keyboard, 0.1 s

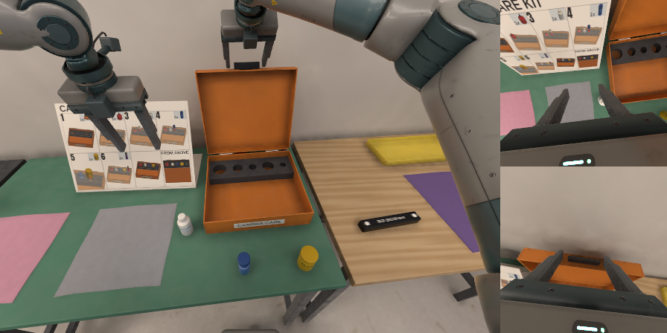R -12 193 668, -7 75 66, 99 0 11, 101. L -274 302 394, -2 98 19, 99 0 11, 74. Base. Head 0 44. Camera 561, 0 69 72, 100 0 0

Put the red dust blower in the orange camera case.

R> a1 x3
